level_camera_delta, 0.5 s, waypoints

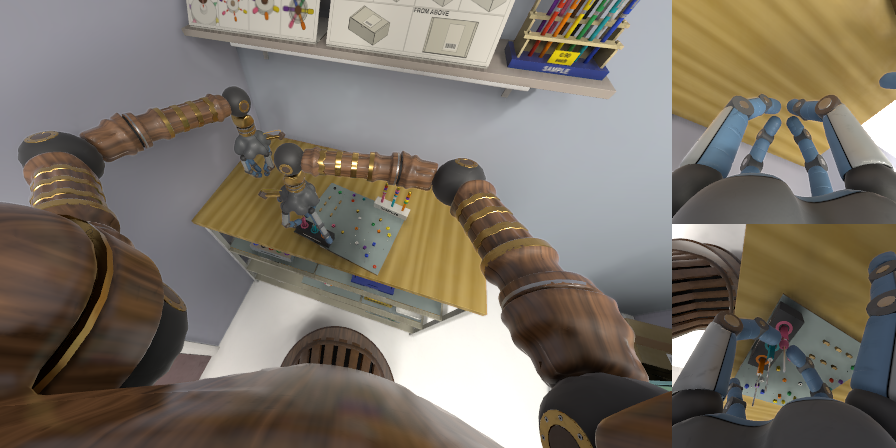R -119 686 457, 0 100 0, 68 0 73, 18, tips 0 -19 163, 132 0 168, 0 18 163, -133 0 168. L -301 658 679, 0 100 0, 87 0 -49, 19, tips 0 20 179, 20 0 179, 0 -19 179, -19 0 179. Base. Camera 1619, 0 84 54, 100 0 0

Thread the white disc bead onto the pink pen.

R501458501501500500501t500500500i513500490m500501500r488500491 L500500500500500500499i500500500m500500500r500500500 B500501500
